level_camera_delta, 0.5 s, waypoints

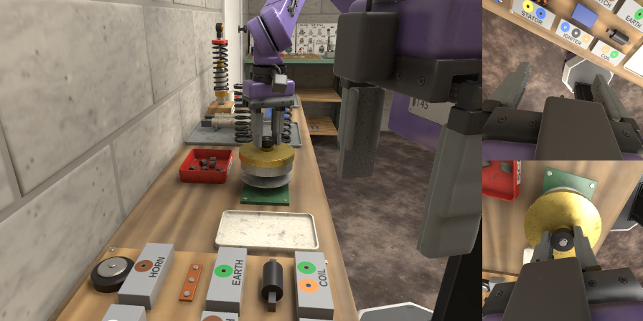R 53 236 681, 0 100 0, 95 0 32, 32. L 104 111 210, 0 100 -1, -18 1 98, 94. Base. Camera 352, 0 38 92, 100 1 0

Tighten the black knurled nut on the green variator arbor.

R500500500500401500511 L500500500 B500500500
